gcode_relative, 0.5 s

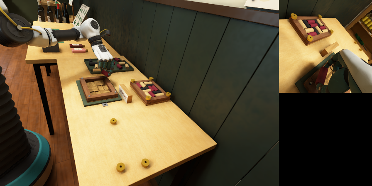R 386 -525 75, 1 0 -100, -29 -96 0, 27, tips 15 17 124, 15 75 125, 6 45 63, -10 42 56, -22 41 51. Base. Camera -246 -916 430, 81 24 -53, 37 -92 15

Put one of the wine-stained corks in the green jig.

G91 G1 X-45.3 Y-24.1 Z-25.7 A0.0 B0.2 C-19.1 S11.8
